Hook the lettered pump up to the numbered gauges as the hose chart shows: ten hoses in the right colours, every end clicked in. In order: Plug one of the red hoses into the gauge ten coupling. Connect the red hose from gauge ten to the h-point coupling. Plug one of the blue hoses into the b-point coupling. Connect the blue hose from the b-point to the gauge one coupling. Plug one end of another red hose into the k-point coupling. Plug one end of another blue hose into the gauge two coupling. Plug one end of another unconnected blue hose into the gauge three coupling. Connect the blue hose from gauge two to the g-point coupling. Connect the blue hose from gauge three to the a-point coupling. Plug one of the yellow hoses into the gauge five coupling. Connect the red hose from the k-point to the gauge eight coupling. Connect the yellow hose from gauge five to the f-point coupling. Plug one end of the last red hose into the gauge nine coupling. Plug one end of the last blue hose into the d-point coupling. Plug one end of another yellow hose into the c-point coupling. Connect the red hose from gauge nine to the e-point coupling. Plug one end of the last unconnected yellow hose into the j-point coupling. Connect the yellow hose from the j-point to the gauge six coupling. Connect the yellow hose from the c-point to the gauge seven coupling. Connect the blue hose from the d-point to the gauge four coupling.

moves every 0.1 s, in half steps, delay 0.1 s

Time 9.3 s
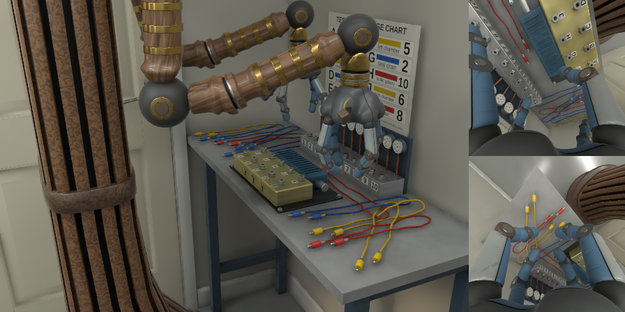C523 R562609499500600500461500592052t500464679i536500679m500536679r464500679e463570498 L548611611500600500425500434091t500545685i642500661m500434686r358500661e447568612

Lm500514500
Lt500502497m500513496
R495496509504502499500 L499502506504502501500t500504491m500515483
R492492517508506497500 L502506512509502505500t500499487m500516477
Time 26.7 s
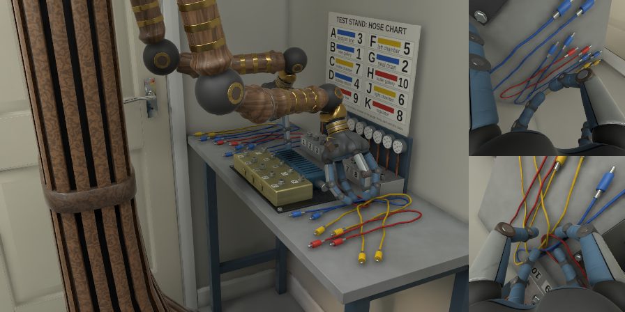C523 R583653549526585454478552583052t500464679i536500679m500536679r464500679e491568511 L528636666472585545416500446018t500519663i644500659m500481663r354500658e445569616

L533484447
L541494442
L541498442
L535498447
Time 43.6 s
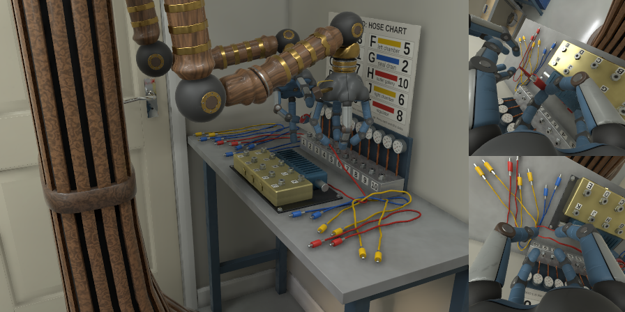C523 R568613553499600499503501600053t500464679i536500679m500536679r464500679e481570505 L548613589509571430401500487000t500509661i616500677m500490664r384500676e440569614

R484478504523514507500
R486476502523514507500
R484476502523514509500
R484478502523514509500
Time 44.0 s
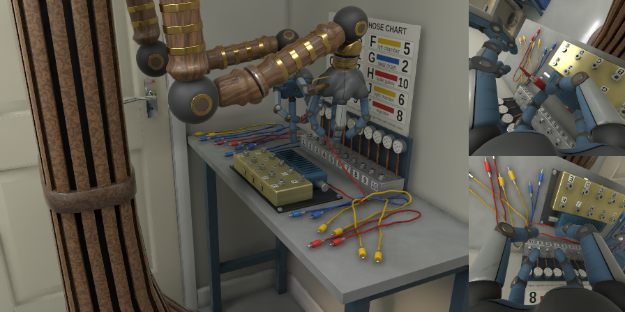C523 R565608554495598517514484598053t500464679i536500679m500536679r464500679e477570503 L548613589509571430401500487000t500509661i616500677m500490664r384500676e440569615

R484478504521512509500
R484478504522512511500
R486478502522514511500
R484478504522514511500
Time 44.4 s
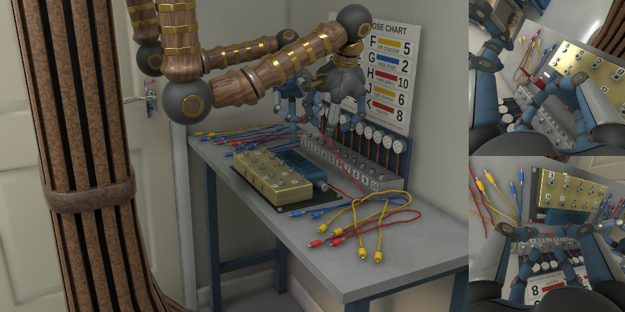C523 R562603556491594534526469592053t500464679i536500679m500536679r464500679e474570502 L548613589509571430401500487000t500509661i616500677m500490664r384500676e440569615

R484476504522512513500
R484478502520512513500
R484478504520512513500
R484478504520510513500
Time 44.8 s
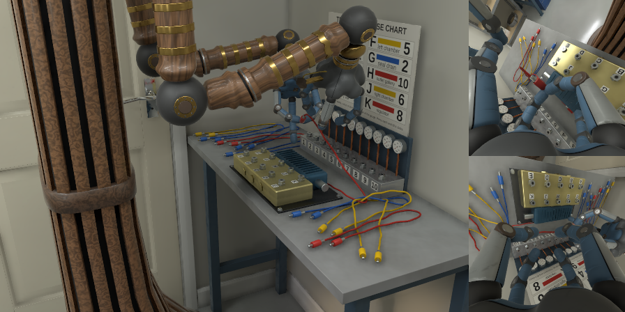C523 R559598557488586550538458582053t500464679i536500679m500536679r464500679e471570501 L548613589509571430401500487000t500509661i616500677m500490664r384500676e440569615

R484478504520510511500
R484478504520512511500e485500506
R482478504522512511500e481498509
R482478504521512509500
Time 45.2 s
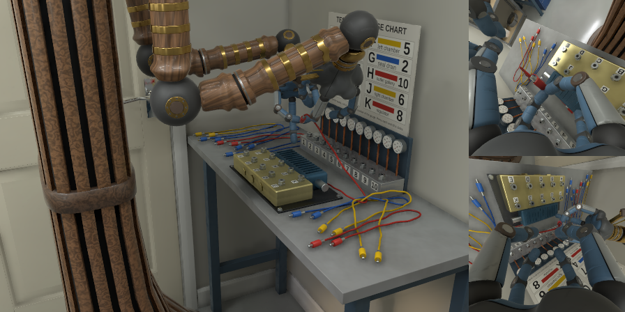C523 R556592559485576563549450571053t500464679i536500679m500536679r464500679e468570501 L548614589509571430401500487000t500509661i616500677m500490664r384500676e440569615

R483480506521512509500
R483484506521514509500
R483490512519512508500
R485504522515510508500
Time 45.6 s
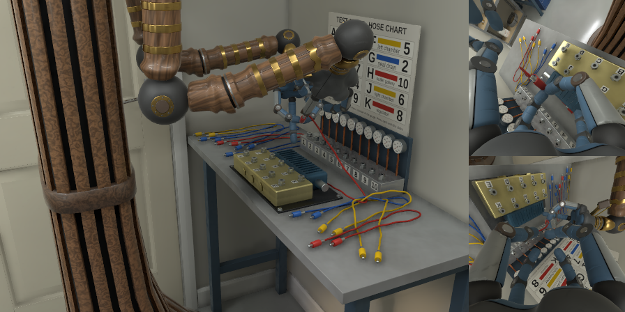C523 R553588560487564576560444557053t500464679i536500679m500536679r464500679e461570502 L548613589509571430401500487000t500509661i616500677m500490664r384500676e440569615

R486518532511508507500
R487530536506504503500
R491534538
R492534533
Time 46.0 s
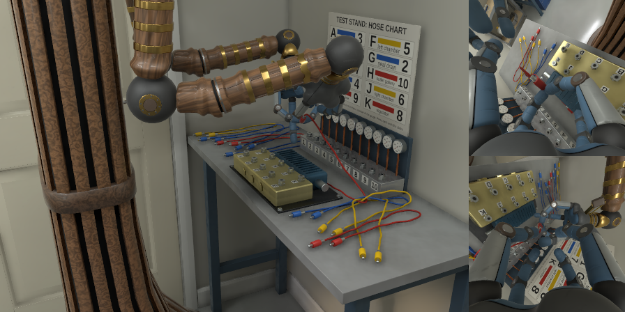C523 R550591567489556582565442549053t500464679i536500679m500536679r464500679e455569503 L548613589509571430401500487000t500509661i616500677m500490664r384500676e440569615

R494528527
R493520521
R494516517
R495510511
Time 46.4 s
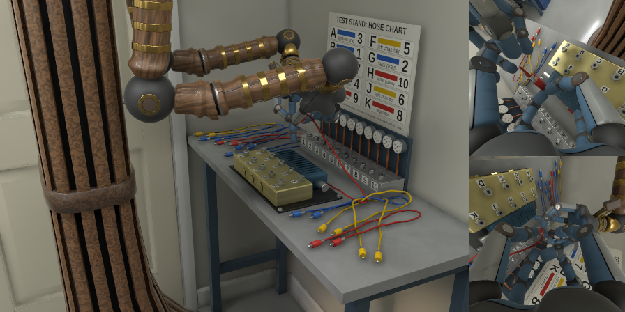C523 R550598574489556582565442549053t500464679i536500679m500536679r464500679e454569503 L548613589509571430401500487000t500509661i616500677m500490664r384500676e440569615

R497504504
hold
R498500500
hold
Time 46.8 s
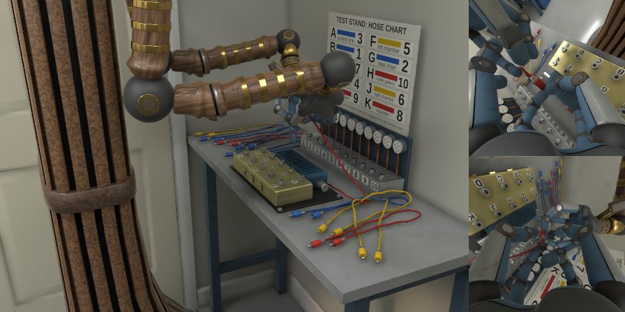C523 R549599575489556582565442549053t500464679i536500679m500536679r464500679e454569503 L548613589509571430401500487000t500509661i616500677m500490664r384500676e440569615

hold
hold
hold
hold
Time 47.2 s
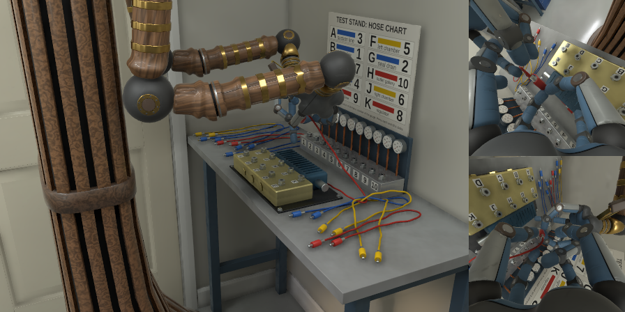C523 R549599575489556582565442549053t500464679i536500679m500536679r464500679e454569503 L548613589509571430401500487000t500509661i616500677m500490664r384500676e440569615

R498514512t500504500i495500500m500495500r505500500
R495530525m500494500
R496532527t500505501i494500500m500494500r506500500
R495528525t500505501i494500500m500494500r506500500
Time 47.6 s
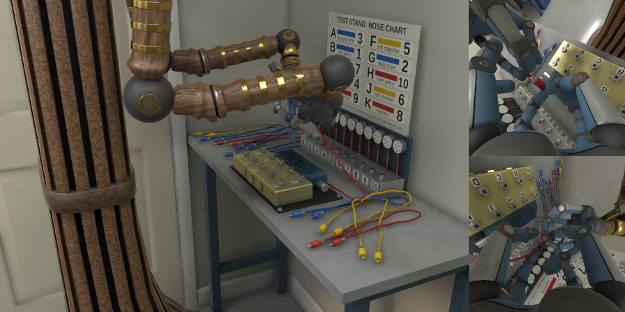C523 R549603578489556582565442549047t500467679i533500679m500533679r467500679e454569503 L548613589509571430401500487000t500509661i616500677m500490664r384500676e440569615

R494522519t500505500i494500500m500494500r506500500
R496512513t500506500i494500500m500494500r506500500
R497504504t500506499i494500499m500494499r506500499
R498500500t500506500i494500500m500494500r506500500
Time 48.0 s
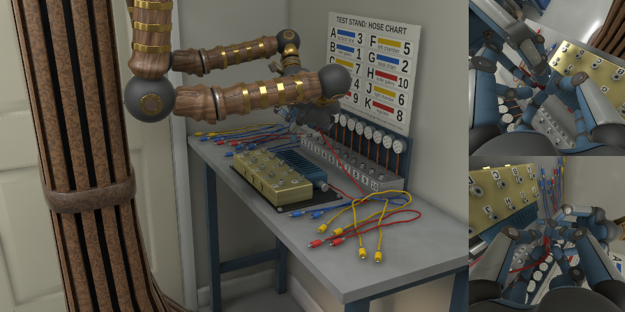C523 R549608583489556582565442549034t500473679i526500679m500527680r474500679e454569503 L548613589509571430401500487000t500509661i616500677m500490664r384500676e440569615

Rt500506500i494500500m500494500r506500500
Rt500505500i495500500m500495500r505500500
Rt500506499i494500499m500494499r506500499
Rt500506500i494500500m500494500r506500500
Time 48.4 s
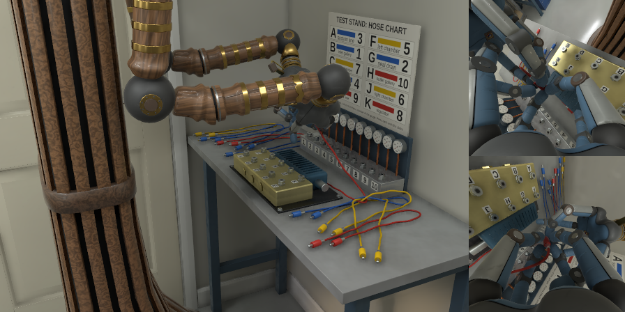C523 R549608583489556582565442549020t500480679i520500679m500520679r480500679e454569503 L548613589509571430401500487000t500509661i616500677m500490664r384500676e440569615

Rt500505500i495500500m500494500r505500500
Rt500501500i495500500m500494500r503500500
Rt500512493i482500490m500482490r518500490
Rt500524485i467500477m500467476r533500477
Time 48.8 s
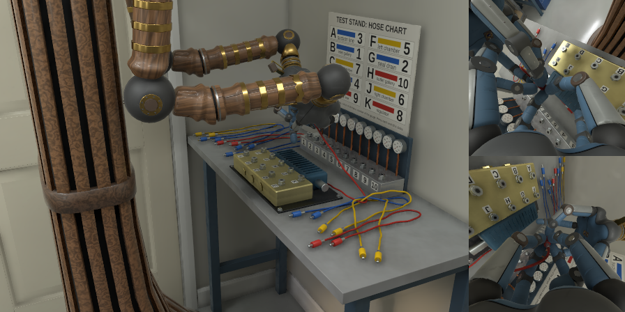C523 R549608583489556582565442549012t500484680i516500680m500516681r484500680e454569503 L548614589509571430401500487000t500509661i616500677m500490664r384500676e440569615

Rt500532478i456500464m500456463r544500464
Ri457500465m500458464r543500465
Ri458500465m500458465
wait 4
L498500500t500491493m500516487
Lt500501500m500501500
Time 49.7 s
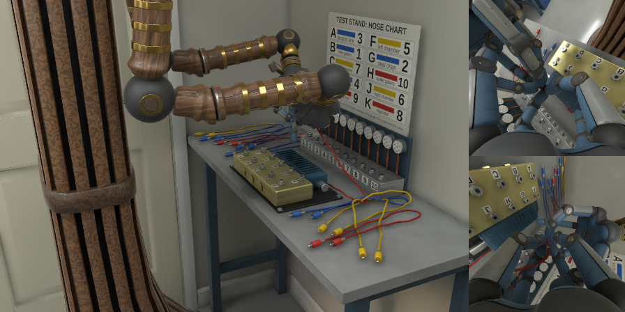C523 R549608583489556582565442549008t500487678i514500679m500514679r486500679e454569503 L548613589509571430401500487000t500509661i616500677m500490664r384500676e440569615

L498500502m500499500
L497504504t500502500m500498500
L494514517t500502500m500497500
L492518531t500503500m500496500
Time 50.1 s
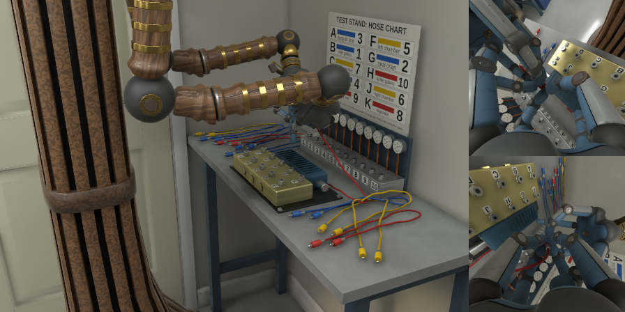C523 R549608583489556582565442549008t500487678i514500679m500514679r486500679e454569503 L548614590509571430401500487002t500511661i616500677m500489664r384500676e440569615

L491498550t500508501i512500494m500491500r488500494
L490476560t500506501i517500491m500493500r483500491
L490466560i520500488m500495499r478500487
L489468554i516500489r482500488
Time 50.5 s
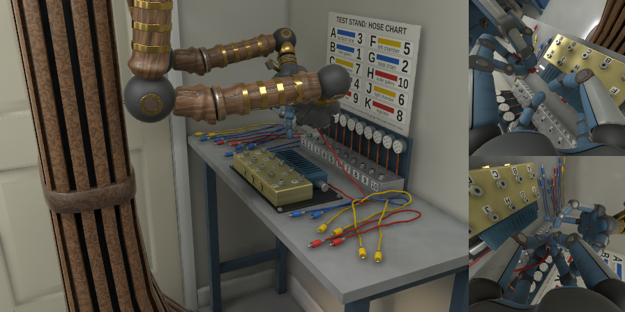C523 R549608583489556582565442549008t500487678i514500679m500514679r486500679e454569503 L546613601509570430401500487016t500518662i628500671m500482664r371500670e441569616

L491474542i514500490r487500490
L496482527i510500492r493500494
L498488514r496500496
L497492506
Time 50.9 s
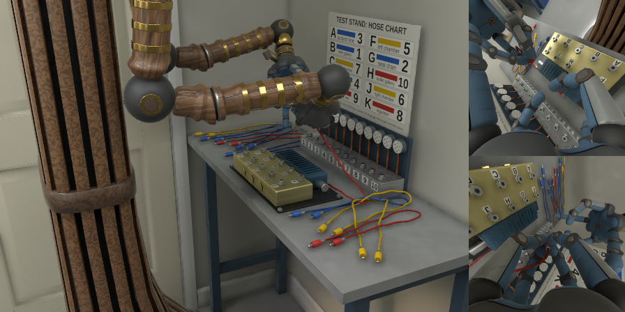C523 R549608583489556582565442549008t500487678i514500679m500514679r486500679e454569503 L545608610509570430401500487017t500518662i644500659m500481663r356500659e443569618

hold
hold
hold
R504498497496506501500
R510496497492514503500
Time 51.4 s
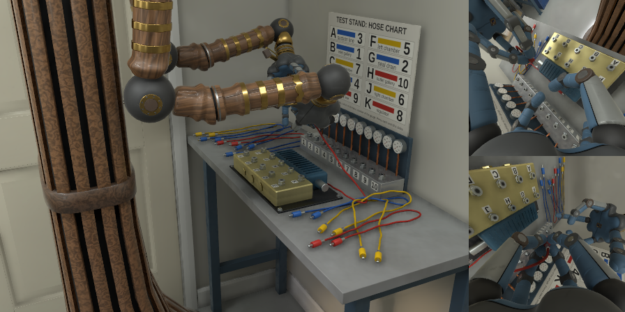C523 R549608583489556582565442549008t500487678i514500679m500514679r486500679e454569503 L545607610509571430401500487017t500518662i645500658m500481663r354500657e443569619

R516494496489520508500
R520494495485526508500
R524492495483528508500
R524492495481528509500
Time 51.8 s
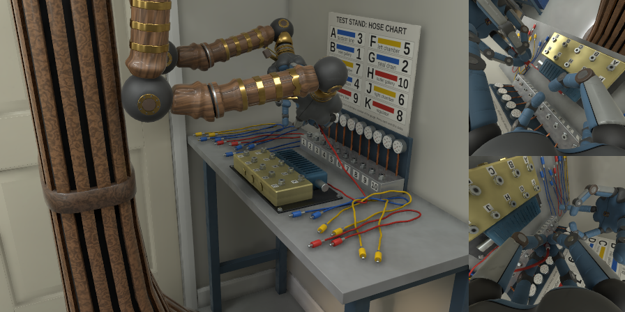C523 R553608582498563578575449543008t500487678i514500679m500514679r486500679e453569503 L545607610509571430401500487017t500518662i645500658m500481663r354500657e443569619

R526494497481528509500
R526494497483528508500 L498500500502500500500
R526494495483528508500 L499502504508498501500
R527494492481530509500 L501504506517496504500
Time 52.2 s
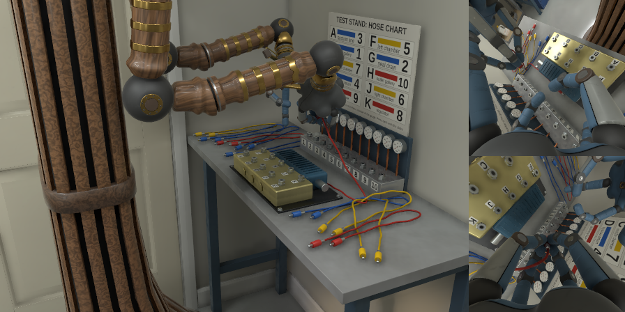C523 R559607581508573568586460532008t500487678i514500679m500514679r486500679e454569504 L545608610509571430401500487017t500518662i645500658m500481663r354500657e443569619

R529496492481530509500 L501504510523494507500
R531498490481528509500 L502506514530494510500
R533500490481528511500 L502510516532494510500
R537502487481528511500 L502510518534494510500
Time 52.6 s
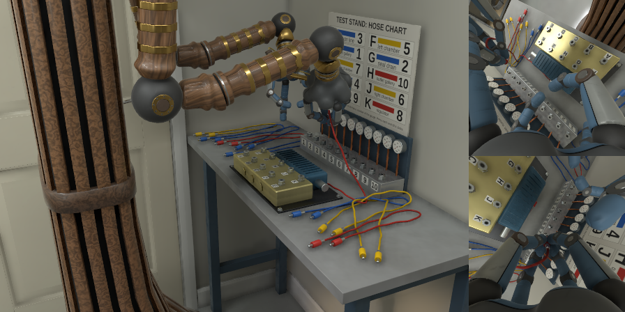C523 R566607579516583554594471517008t500487678i514500679m500514679r486500679e459570504 L546609613507582443401497483017t500518662i645500658m500481663r354500657e444569618

R539506487483528508500 L502510518534492512500
R542508484483528508500 L502510516534492512500
R546510482481528509500 L502510516536494509500
R552510479481528509500 L502510518536494509500
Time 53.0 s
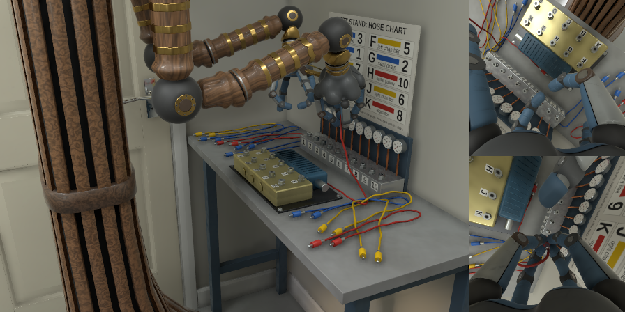C523 R576609575519590538598480499008t500487678i514500679m500514679r486500679e470570504 L546613618503594466403494476017t500518662i645500658m500481663r354500657e445568617

R554512479481528509500 L502510518534492512500
R554514479481528511500 L502512516534492512500
R555516476483528510500 L502512516534494510500
R555518476483528508500 L502512518534494510500
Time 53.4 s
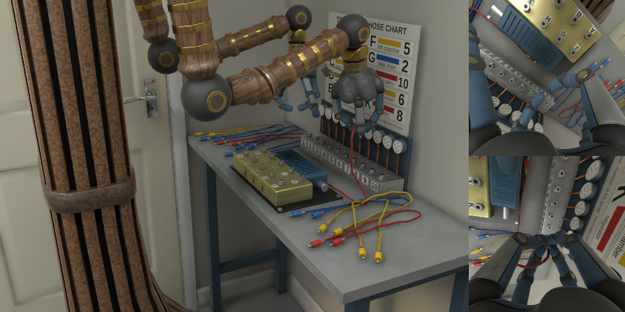C523 R588612570518596521597486479008t500487678i514500679m500514679r486500679e486569505 L547616624496600491405494469017t500518662i645500658m500481663r354500657e449568616

R552532481483524508500 L502512518536494511500
R547550488487520506500 L502512516536492511500
R531562494492512503500 L502512516534492510500
R514562500 L502514518534494510500
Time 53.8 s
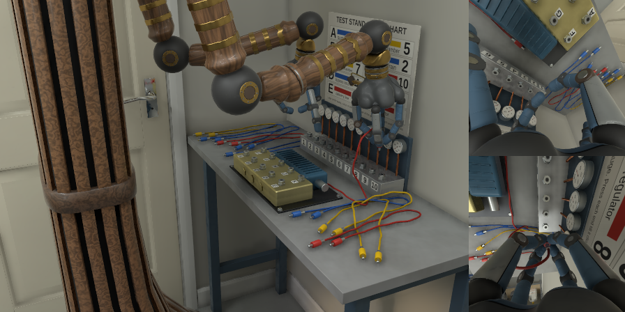C523 R600620565514599505592489463008t500487678i514500679m500514679r486500679e502566506 L548619629488598517407495463017t500518662i645500658m500481663r354500657e453567615

R502550502e507498495 L502516518534494510500
R498536500 L502520516532494510500
R496520501 L508532511525496507500
R496510503 L511544507519496506500
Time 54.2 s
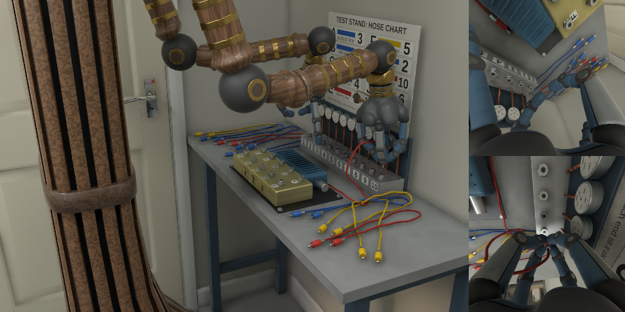C523 R602632565514599504592489461008t500487678i514500679m500514679r486500679e504566506 L549622633479589540410498457017t500518662i645500658m500481663r354500657e460565615

L512548500
L509544495
L506530497
L500514498
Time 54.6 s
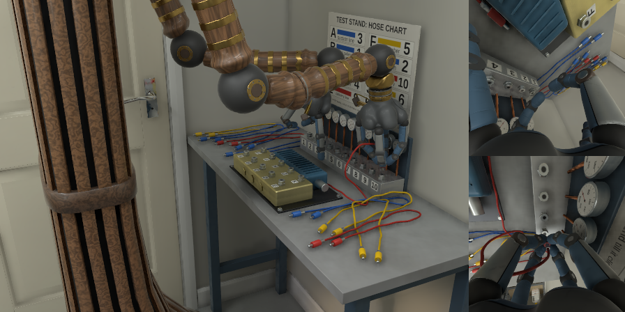C523 R602634565514599504592489462008t500487678i514500679m500514679r486500679e504566506 L552633634475584548411499455017t500518662i645500658m500481663r354500657e466563614

L498504498
hold
hold
hold
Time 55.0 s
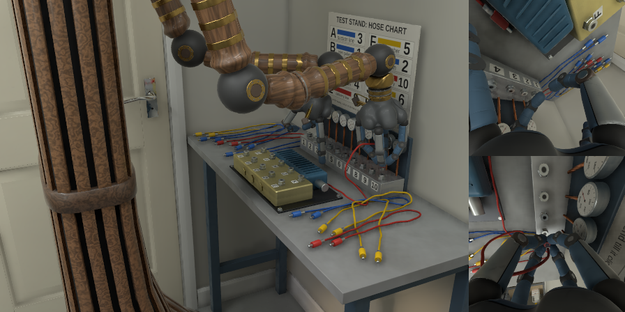C523 R602634565514599504592489462008t500487678i514500679m500514679r486500679e504566506 L552635634476585547411500455017t500518662i645500658m500481663r354500657e466563614

hold
hold
L496500503
hold
